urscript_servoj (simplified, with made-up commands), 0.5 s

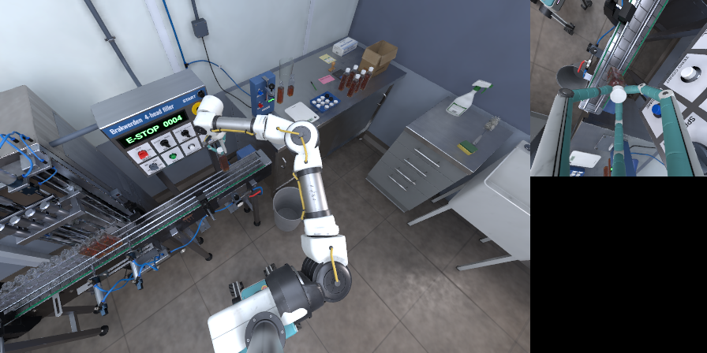R joints 114 19 -115 77 111 -73 39, 712 -83 1183, 14 3 -99, 97 21 14, 25, tips 0 -19 198, 15 10 199, -17 11 199. Torso joints 489. Base. Camera 41 -33 1998, 47 -20 -86, -40 -91 0
servoj([1.9888, 0.3322, -2.0146, 1.3406, 1.9324, -1.2774, 0.6878])
rq_move(218)
set_thumb([0.000, -0.019, 0.198])
set_index([0.015, 0.010, 0.199])
set_middle([-0.017, 0.011, 0.199])
set_torso([0.489])
set_base([0.000, 0.000, 0.0000])

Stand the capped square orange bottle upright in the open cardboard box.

servoj([2.1291, 0.4174, -1.9864, 1.3224, 2.0123, -1.4446, 0.6928])
rq_move(222)
set_thumb([0.000, 0.010, 0.187])
set_index([-0.018, -0.011, 0.181])
set_middle([0.018, -0.011, 0.181])
set_torso([0.490])
